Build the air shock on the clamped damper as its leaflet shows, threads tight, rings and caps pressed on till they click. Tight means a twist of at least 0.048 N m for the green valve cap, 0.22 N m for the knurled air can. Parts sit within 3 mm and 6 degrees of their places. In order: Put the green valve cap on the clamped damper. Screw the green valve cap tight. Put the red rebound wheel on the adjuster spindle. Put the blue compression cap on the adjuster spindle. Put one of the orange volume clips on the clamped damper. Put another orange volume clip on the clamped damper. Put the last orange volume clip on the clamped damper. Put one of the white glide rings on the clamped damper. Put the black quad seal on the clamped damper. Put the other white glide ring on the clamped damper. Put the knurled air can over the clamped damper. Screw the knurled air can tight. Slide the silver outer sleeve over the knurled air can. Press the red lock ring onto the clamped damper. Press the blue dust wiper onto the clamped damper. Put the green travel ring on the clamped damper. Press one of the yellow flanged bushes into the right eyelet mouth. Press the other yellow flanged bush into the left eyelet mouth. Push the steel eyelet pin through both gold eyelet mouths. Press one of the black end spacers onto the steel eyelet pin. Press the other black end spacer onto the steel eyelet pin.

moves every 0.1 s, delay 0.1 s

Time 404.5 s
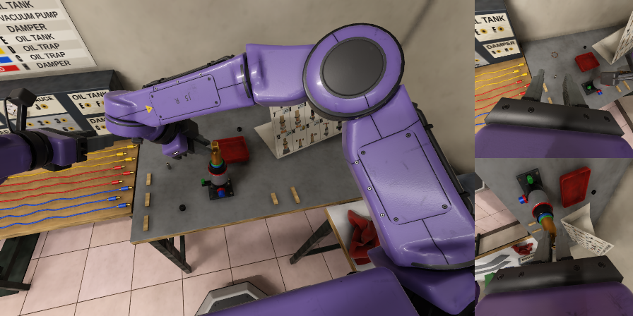C553 R480606339548582531481475595013e532535306 L420592337524561575595500470039e366575223

R503500501
hold
hold
R499499499501500500505
R493498499
R484497503503502503500
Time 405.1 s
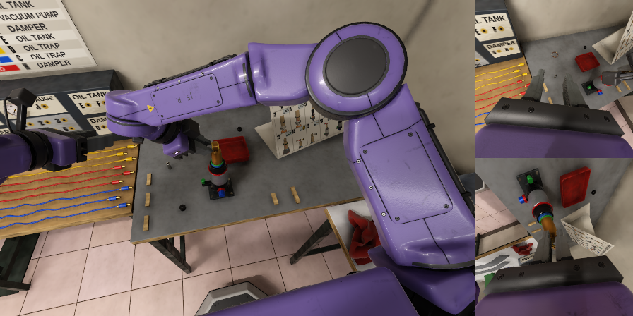C553 R481606339548582532481475595018e532535306 L420592337524561575595500470039e366575223

R475497510506505507500
R470501525513510515500
R469505541518514523500
R471511552522518531500
R471516556523520536518
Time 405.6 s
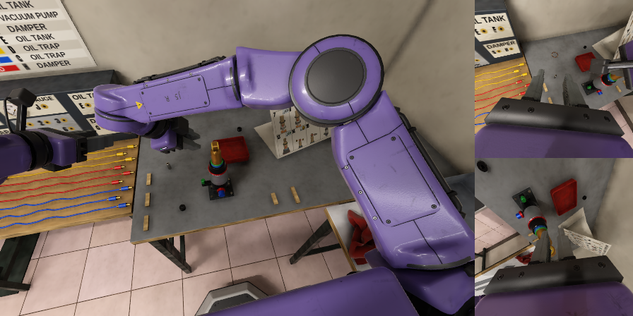C553 R471606348538584539497459591018e529540308 L420592337524561576595500470039e366575224

R469525548522522540500
R465534535520522542500
R461544521518522543500
R457551510515521545500
R456555503512520546500
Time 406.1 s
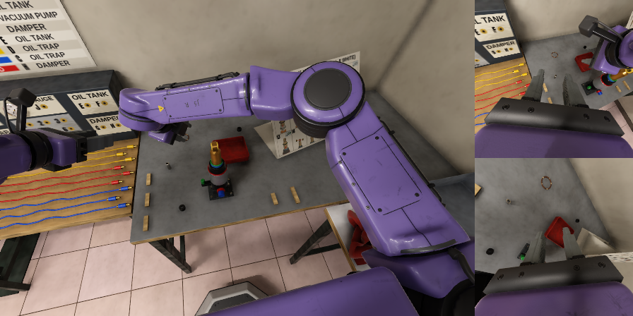C553 R457618364507582556549448570036e533555316 L420592336524561575595500470039e366575223

R456556500509518547500
R458554499506517546500
R460549498503515544500
R468539498501511536500
R477529498500507526500
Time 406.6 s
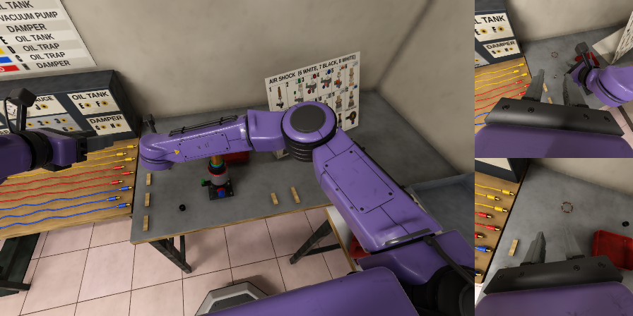C553 R440639364476570567586484548036e533576319 L420592336524561575595500470039e366575223

R487516498500504515500
R494508498
hold
hold
hold
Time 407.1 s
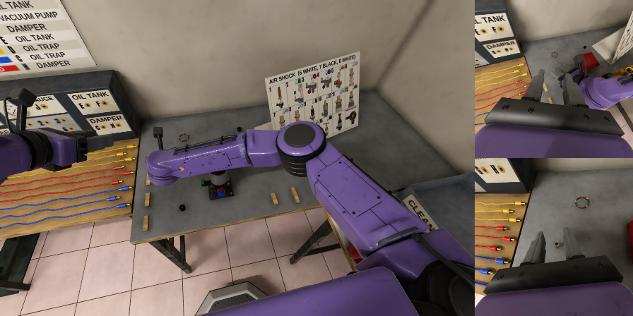C553 R436645364467565569590500544036e533581318 L420592337524561575595500470039e366575223

hold
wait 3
R500503500501500501487
R500506501
R500512501
R500516501
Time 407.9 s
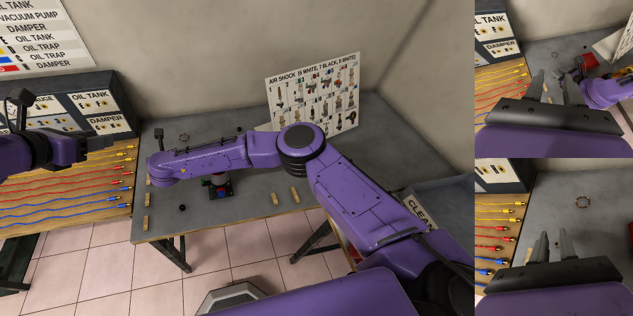C553 R436647364467564569590500544023e533582318 L420592337524561575595500470039e366575223

R500519500500499500500
R500518500
R501514500
R501510500
R500505500500500501500
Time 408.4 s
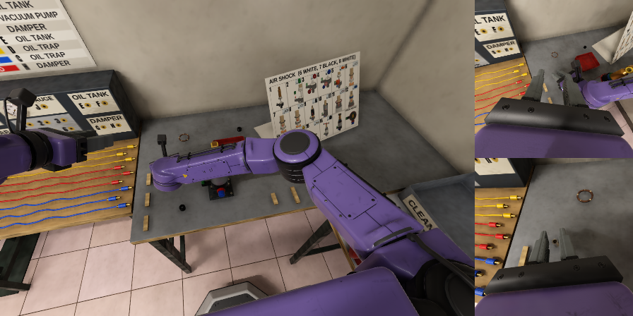C553 R436653364466564569590500544023e532586317 L420592337524561575595500470039e366575223

hold
hold
R500500500500500500484
hold
hold
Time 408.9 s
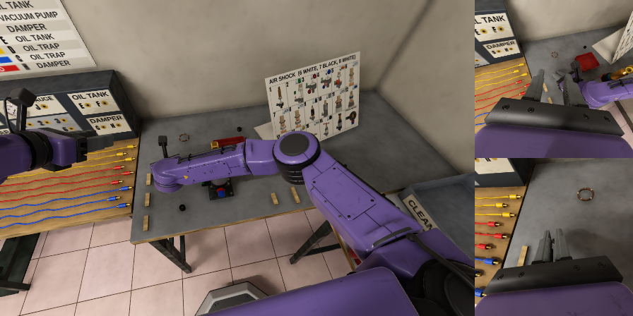C553 R436653364466564569590500544011e532587317 L420592337524561575595500470039e366575223

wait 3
R501495500
R501488499500500501500
R502475499498502503500
R504463498496504507500
R508450497491507513500
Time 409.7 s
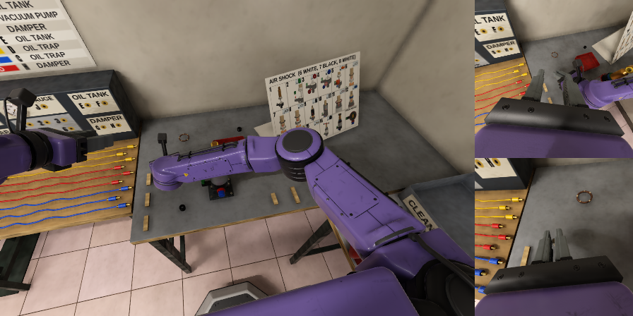C553 R436647364465564568590504543011e534583318 L420592337524561575595500470039e366575223

R512441495487510518500
R515435494484513522500
R516432493481514524500
R517431492480515525500
R517431492479516525500
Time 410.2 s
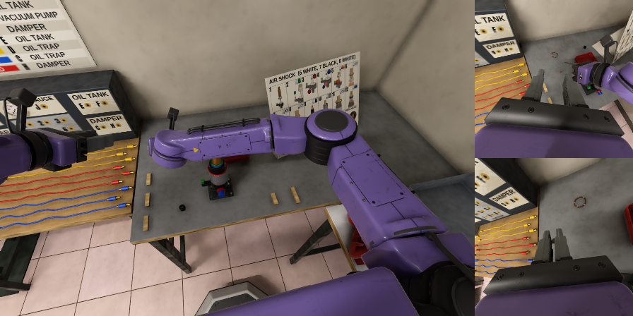C553 R442622362457566561590537523011e549576323 L420592337524561576595500470039e366575223

R518433492478516524500
R520436492477516523500e531495502
R527446490477515522500
R535459486477515522500
R546474483476516521500
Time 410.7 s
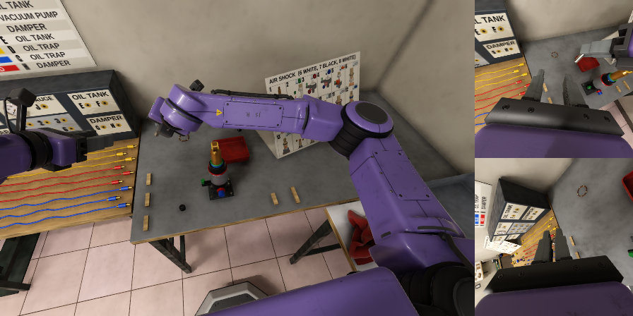C553 R453597357446568550572568485011e563574323 L420592337524561575595500470039e366575223

R556487480475516520500
R563495478473516519500
R566499476473516519500
R567500475472516518500
R567501475471516517500
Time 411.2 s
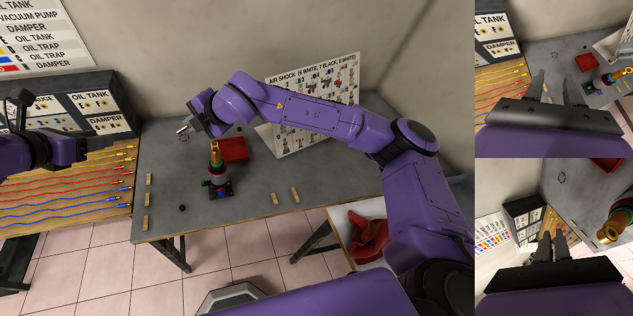C553 R477595348437568538544572446011e588582317 L420592336524561576595500470039e366575223

R566501475471516516500
R563502476472515514500
R552504480475513512500e552496456
R538506485479510509500e541489463
R521507491486507506500e525489476
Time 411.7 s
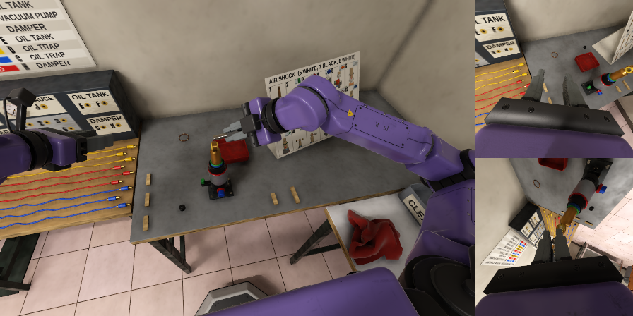C553 R499596340431567527520554418011e611584300 L420592337524561576595500470039e366575223

R509507497492504504500e512492487
R502505499
hold
hold
hold
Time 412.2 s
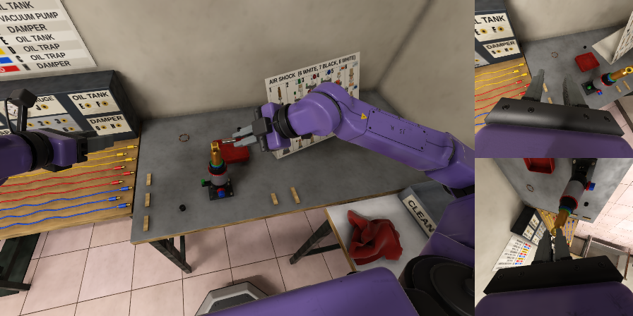C553 R500598339430566526516550415011e615582296 L420593337524561575595500470039e366575223

R500500500
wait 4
R500503501
R499506503
R498513507
R497518510
R496521511
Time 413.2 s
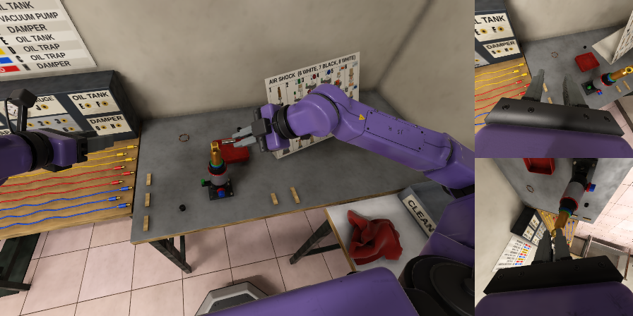C553 R500600340430566526516551415011e614583297 L420593337524561576595500470039e366575223

R495519510
R495513507
R495508503
hold
hold
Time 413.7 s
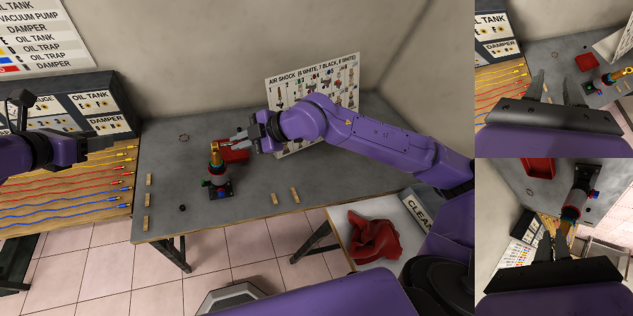C553 R498606343430566526516550415011e613586298 L420593336524561575595500470039e366575223

hold
R500500500
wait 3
R499500500
R498500500
R496500499
R495500499
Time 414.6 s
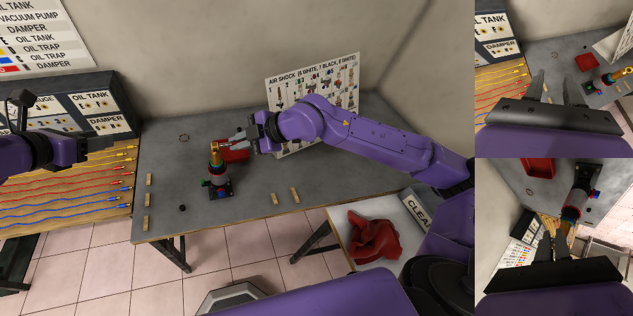C553 R497607343430566526516551415011e612586299 L420593337524561575595500470039e366575223

R494500498
R493500498
R493499498
R493499499
R493499499499499501500
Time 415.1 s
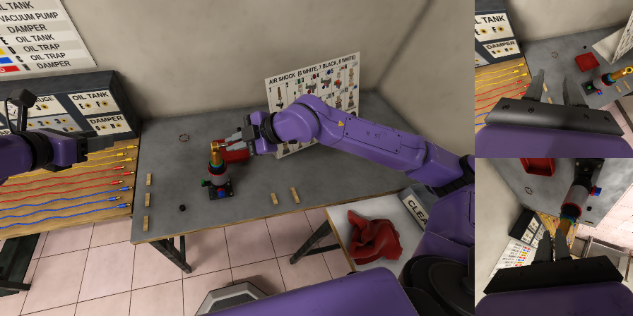C553 R494607343430566526516550415011e610586301 L420593337524561575595500470039e366575223

R493500499
R493500498
R493500498500500500500
R493500499
R494500499
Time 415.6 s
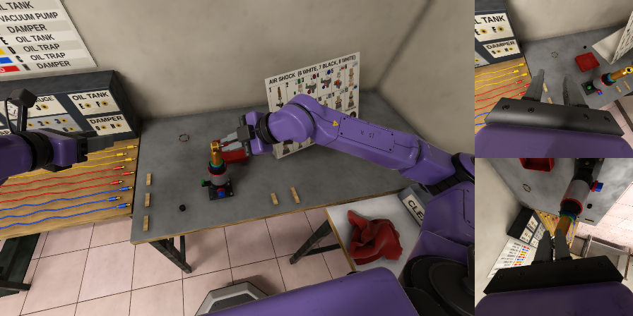C553 R491607342429566525517550415011e608587302 L420593337524561575595500470039e366575223

hold
R498500499
hold
hold
R499500500500500500514
R500500500500500500509
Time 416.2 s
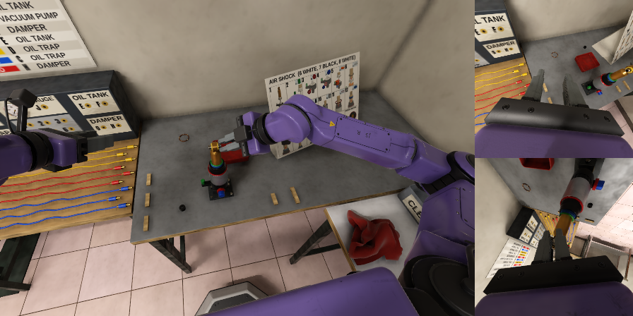C553 R490607342429566525517550415025e607587303 L420593337524561575595500470039e366575223

R500500500
hold
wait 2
R502500500
R505500500
R509501499500500501500
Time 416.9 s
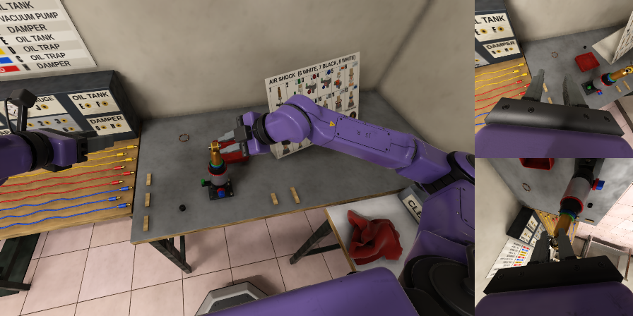C553 R491607342430566525517550415020e608587303 L420593337524561575595500470039e366575223

R511502497500499503508
R511504494499497504500
R509505492499496506500
R506506492499497505500
R504505493499498504500
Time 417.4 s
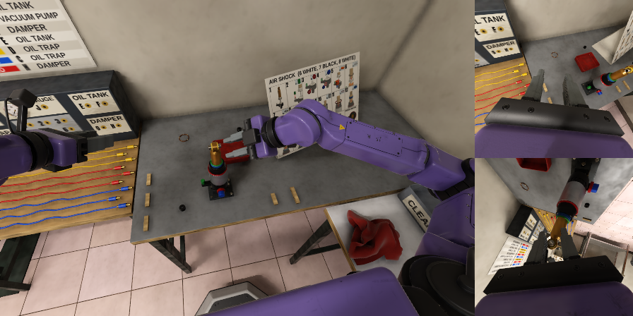C553 R495608340425563522517550415028e613587298 L420593337524561575595500470039e366575223

R501503495
hold
R498500499
R496500499
R495500499
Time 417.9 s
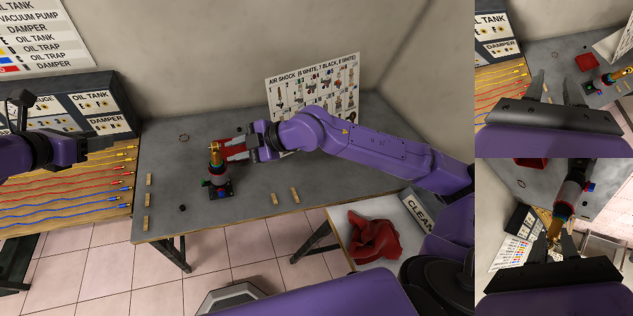C553 R494609339424561521516550415028e614587297 L420593337524561575595500470039e366575223

R495500499
R496500499
hold
hold
R499500500
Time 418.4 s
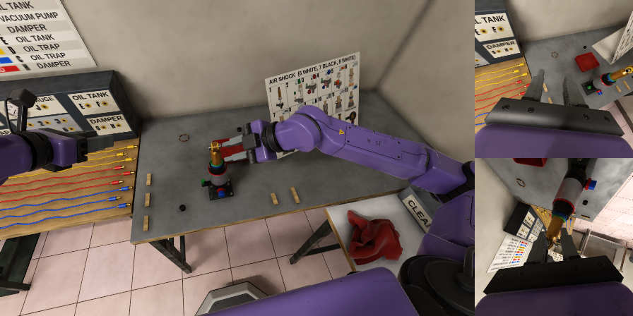C553 R493609338424561521516550415028e613588298 L420593337524561575595500470039e366575223

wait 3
L503505499500501500500
L508512497499503500503
L516524495499506501500
L523535492498510501500
L530546490498513502500
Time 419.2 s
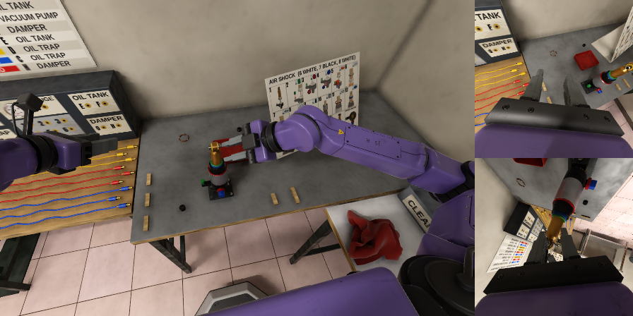C553 R493609338424561521516550415028e612588298 L424599335527562574594500465042e366575223

L534553488497514502500
L537557487497515502500
L538558487497516501500
L538559486498516501500e503522514
L538559486498516501500
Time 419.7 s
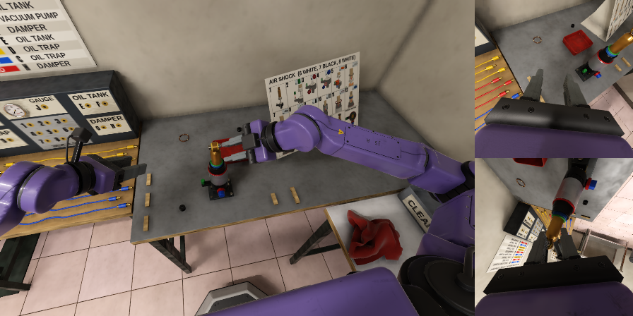C553 R493609338424561521516550415028e612588298 L436619331539565565585501448042e366581228

L538559486498516501500
L537557486499516500500
L535554487499515500500
L532549488499513500500
L525538491499510500500
